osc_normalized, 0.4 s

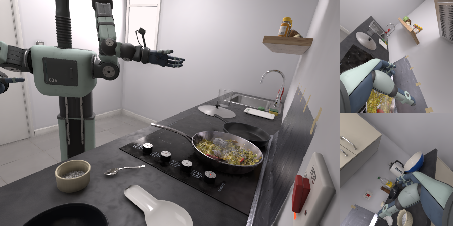R 504 -26 246, 43 89 17, 90 -40 -19, 81, tips 13 -10 103, 18 89 104, 3 90 105, -11 90 102. L 343 497 376, 68 72 14, 66 -69 30, 78, tips 13 10 103, 16 -89 104, 3 -72 103, -11 -78 103. Camera 1086 306 387, -92 24 -32, 21 97 12

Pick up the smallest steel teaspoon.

[0.000, 0.001, 0.000, 0.000, 0.000, 0.000, -1.00, 0.000, 0.000, 0.000, 0.000, 0.000, 0.000, 0.000, 0.000, 0.000, 0.000, 0.000, 0.000, -0.005, -0.001, 0.004, 0.000, 0.000, 0.000, -0.51, 0.000, 0.000, 0.000, 0.000, 0.000, 0.000, 0.014, 0.099, -0.173, 0.012, 0.132, -0.248]
